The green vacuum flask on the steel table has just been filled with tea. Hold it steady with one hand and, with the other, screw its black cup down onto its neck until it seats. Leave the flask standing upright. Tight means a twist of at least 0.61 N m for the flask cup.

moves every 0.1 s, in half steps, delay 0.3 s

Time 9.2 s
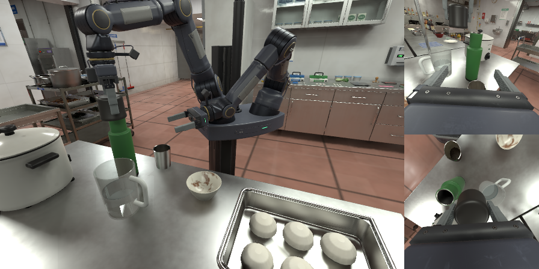C524 R427541393500600500552500415073e474467454 L462566423408516465464500593110e569496452

L442520481
L459514485
L481504491
L494498498
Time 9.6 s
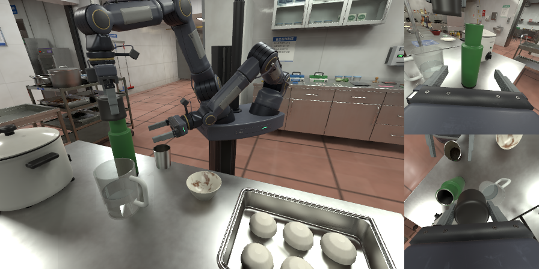C524 R427541392500600500552500415073e474467454 L443573419408517465464500593110e554508453

hold
hold
hold
hold
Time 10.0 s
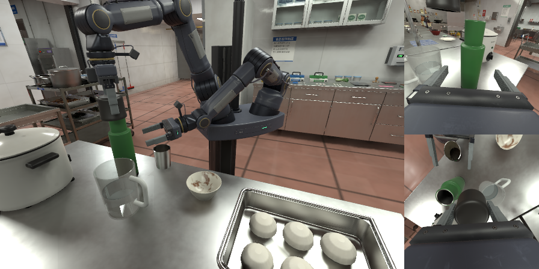C524 R427541393500600500552500415073e474467454 L439575417408517464464500593110e550513453

hold
L502496504
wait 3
L477504493500500500488
L451508483
L432510477
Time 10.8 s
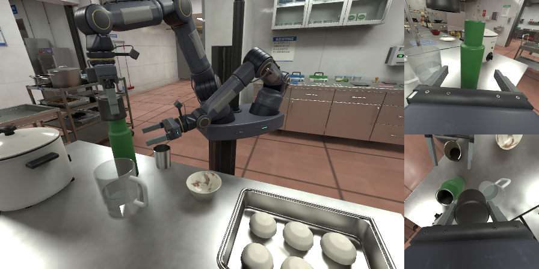C524 R427541393500600500552500415073e474467454 L439574417408517464464500593110e550513453

L429510475
L436510478
L446508482
L462504488
